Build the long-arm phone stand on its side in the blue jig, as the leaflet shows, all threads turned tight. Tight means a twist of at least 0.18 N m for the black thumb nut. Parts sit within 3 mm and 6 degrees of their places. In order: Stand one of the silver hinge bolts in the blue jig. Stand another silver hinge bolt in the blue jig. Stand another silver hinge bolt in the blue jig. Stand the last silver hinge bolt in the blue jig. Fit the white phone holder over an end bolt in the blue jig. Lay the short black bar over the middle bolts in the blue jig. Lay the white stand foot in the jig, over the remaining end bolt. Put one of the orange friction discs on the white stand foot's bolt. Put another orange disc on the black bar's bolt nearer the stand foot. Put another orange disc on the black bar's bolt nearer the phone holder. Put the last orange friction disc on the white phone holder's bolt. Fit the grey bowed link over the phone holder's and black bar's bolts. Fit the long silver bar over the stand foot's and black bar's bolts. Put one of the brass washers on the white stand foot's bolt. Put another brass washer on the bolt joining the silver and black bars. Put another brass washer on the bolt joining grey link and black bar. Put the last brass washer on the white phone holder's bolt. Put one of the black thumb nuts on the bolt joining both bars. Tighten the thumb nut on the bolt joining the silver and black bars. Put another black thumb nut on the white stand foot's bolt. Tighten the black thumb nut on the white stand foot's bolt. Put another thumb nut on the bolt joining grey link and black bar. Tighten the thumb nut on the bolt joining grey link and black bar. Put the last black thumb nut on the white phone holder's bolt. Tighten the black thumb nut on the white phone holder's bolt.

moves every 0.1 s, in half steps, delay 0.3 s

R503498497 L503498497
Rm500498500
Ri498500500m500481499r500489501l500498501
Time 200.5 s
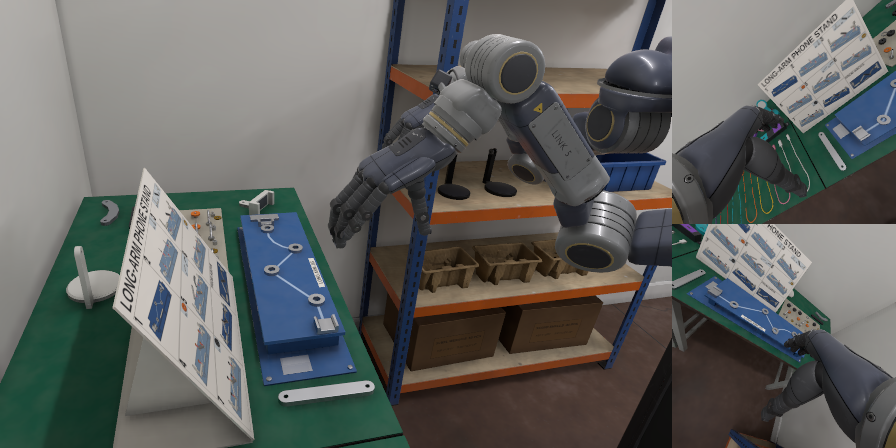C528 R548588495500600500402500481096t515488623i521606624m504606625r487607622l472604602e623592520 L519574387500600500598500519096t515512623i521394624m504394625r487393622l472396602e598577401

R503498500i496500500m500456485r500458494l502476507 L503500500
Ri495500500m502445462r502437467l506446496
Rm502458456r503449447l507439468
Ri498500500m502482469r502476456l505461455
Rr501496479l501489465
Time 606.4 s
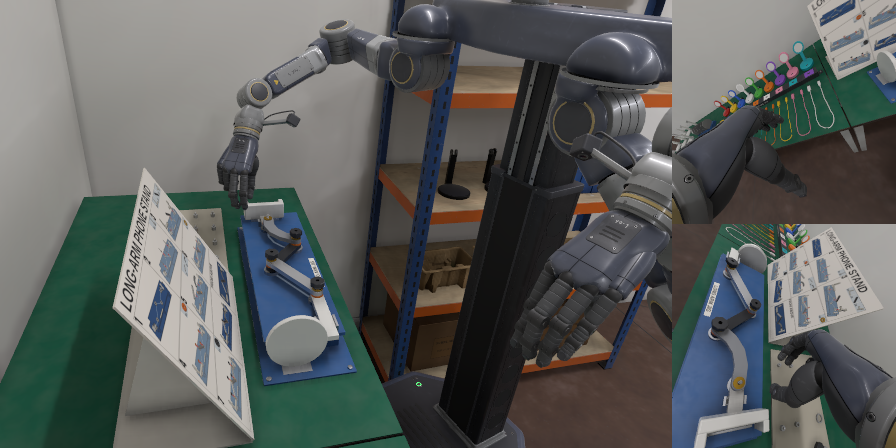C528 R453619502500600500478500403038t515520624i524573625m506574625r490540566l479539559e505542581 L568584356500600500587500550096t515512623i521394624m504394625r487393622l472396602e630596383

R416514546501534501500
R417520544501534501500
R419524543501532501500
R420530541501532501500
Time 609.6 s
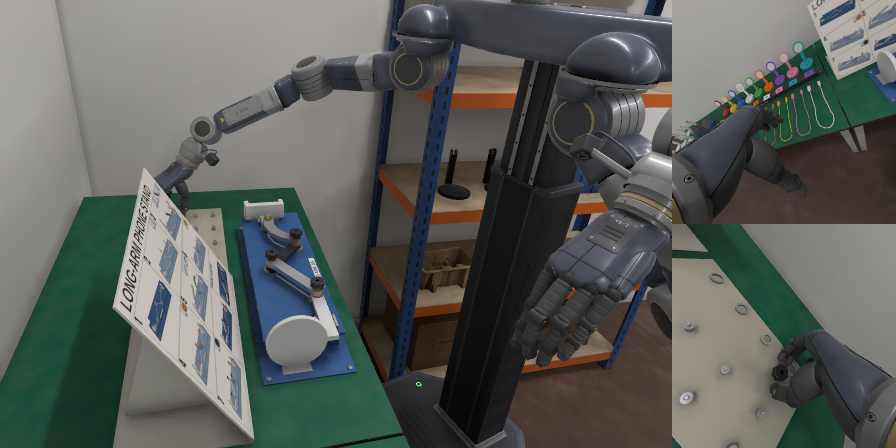C528 R403647528500600500418500443038t515521624i524573625m507573625r490540566l479539559e490562564 L568584356500600500587500550096t515512623i521394624m504394625r487393622l472396602e630596383

Rt500503500i500496500m500494499
Rt500503500i500496500m500500499
Rt499501500i500496500
Rt499499500i500496500
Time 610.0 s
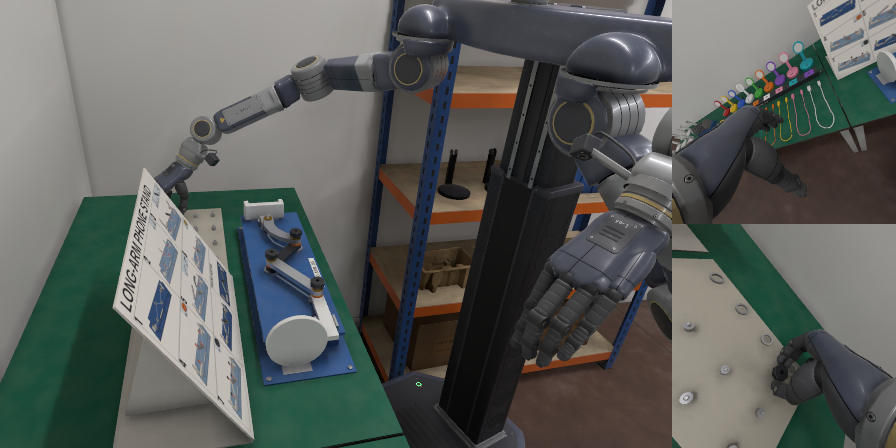C528 R403647528500600500418500443026t515526624i524567625m507567626r490540566l479539559e490562564 L568584356500600500587500550096t515512623i521394624m504394625r487393622l472396602e630596383

Rt500502500i499500500m499498500
Rt501508498i499499499m499496499r500501498l500500498
Rr500500497
Rt501506499m500497500l500500497
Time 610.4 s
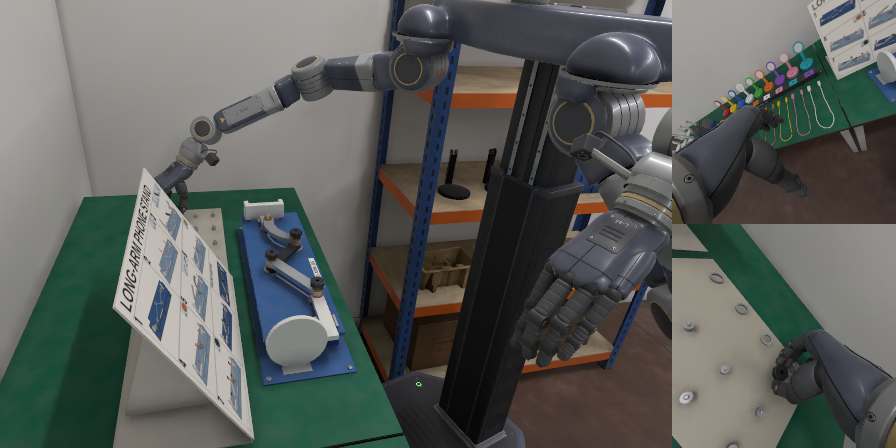C528 R403647528500600500418500443025t515526624i524564625m507567625r490540566l479539559e490562564 L568584356500600500587500550096t515512623i521394624m504394625r487393622l472396602e630596383

Ri500497499r500500497
Rr500500497l501501498
Rl500501498
Rr499501498l500501498
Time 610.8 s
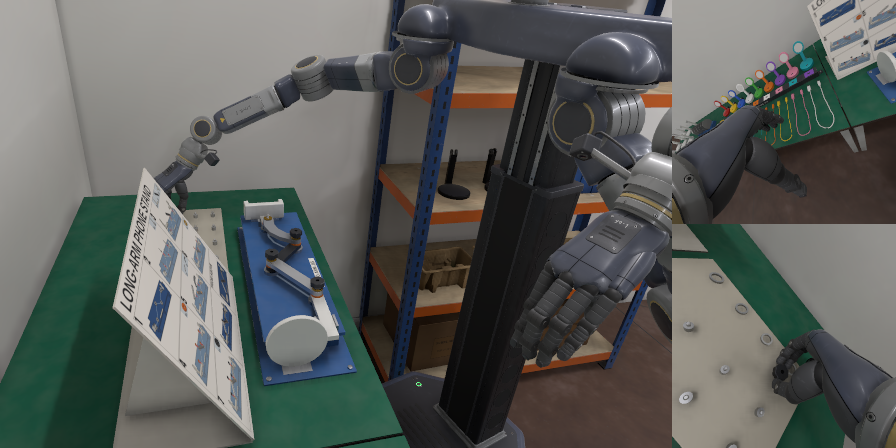C528 R403647528500600500418500443022t515528624i523565625m506565625r491540563l479539557e490562564 L568584356500600500587500550096t515512623i521394624m504394625r487393622l472396602e630596383

R503496500
R503484500
R503468500500496500500
R510450498500482500500
